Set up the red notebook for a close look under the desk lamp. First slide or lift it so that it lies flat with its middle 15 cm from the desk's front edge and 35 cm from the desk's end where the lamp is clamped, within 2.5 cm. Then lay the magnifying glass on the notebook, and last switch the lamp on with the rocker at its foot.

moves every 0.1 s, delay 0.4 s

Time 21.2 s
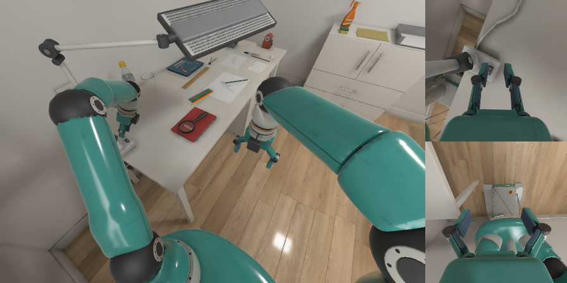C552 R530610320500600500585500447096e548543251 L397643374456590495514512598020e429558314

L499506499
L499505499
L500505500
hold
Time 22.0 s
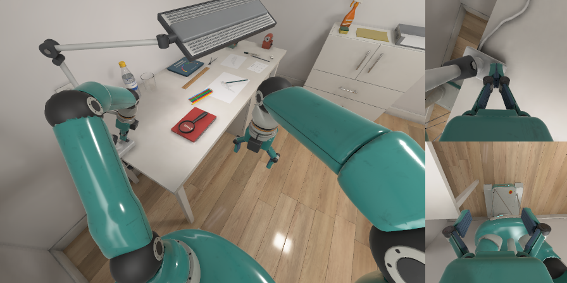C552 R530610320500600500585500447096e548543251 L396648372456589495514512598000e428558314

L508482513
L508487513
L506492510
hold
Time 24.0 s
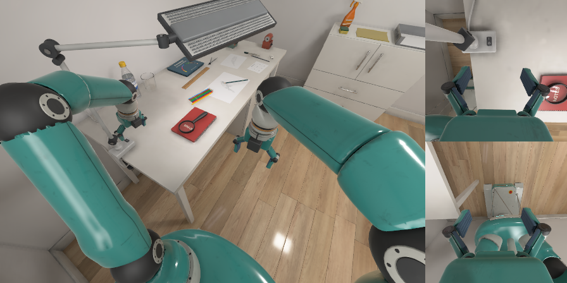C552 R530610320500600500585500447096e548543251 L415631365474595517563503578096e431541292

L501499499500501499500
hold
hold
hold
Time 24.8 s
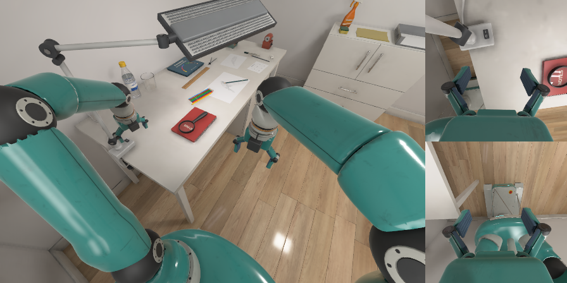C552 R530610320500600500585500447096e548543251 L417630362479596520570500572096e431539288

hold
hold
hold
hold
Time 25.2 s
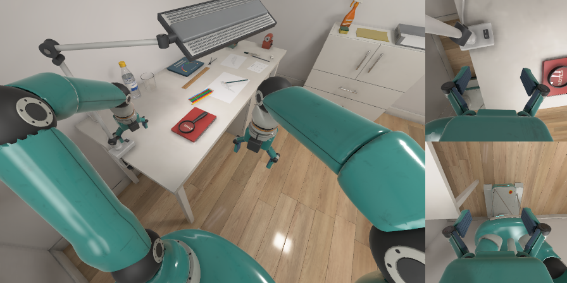C552 R530610320500600500585500447096e548543251 L417630362479596520570500572096e431539288

hold
hold
hold
hold
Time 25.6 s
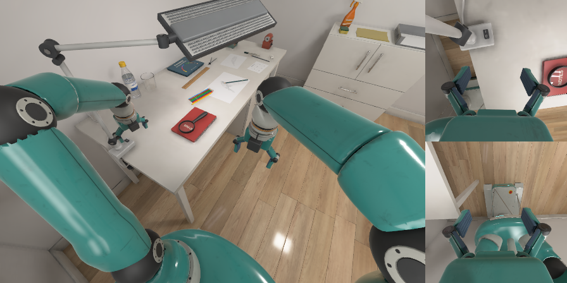C552 R530610320500600500585500447096e548543251 L417630362479596520570500572096e431539288

done
